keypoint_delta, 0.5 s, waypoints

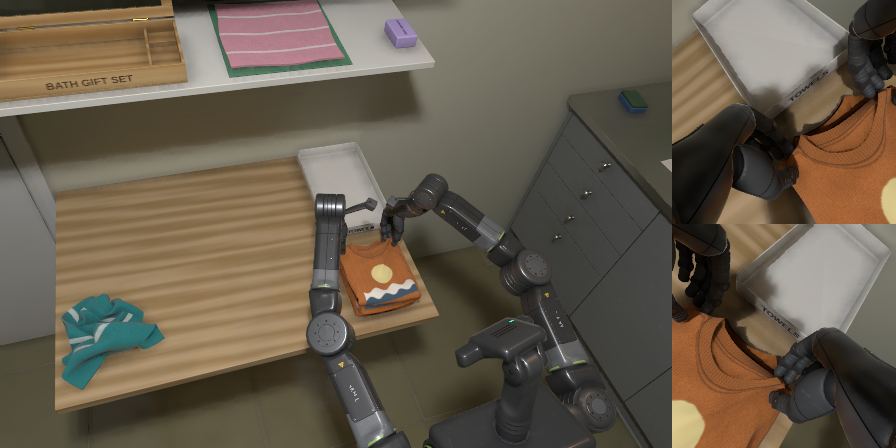R 263 1172 919, -2 93 -38, -45 33 83, 16, tips 15 31 124, 21 62 125, 4 62 125, -12 62 122, -27 64 109. L 125 1173 882, 24 92 -29, 12 -33 -94, 15, tips 15 -32 124, 21 -62 125, 4 -61 125, -13 -62 122, -28 -64 109. Base. Camera 1244, 7 77 63, 100 -9 0

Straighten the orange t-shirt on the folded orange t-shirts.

R500497503498508511490506526t500496500i500503500m500505500r500505500l500505500 L500497502496506508493505527t500504500i500495500m500495500r500495500l500495500 B500500500
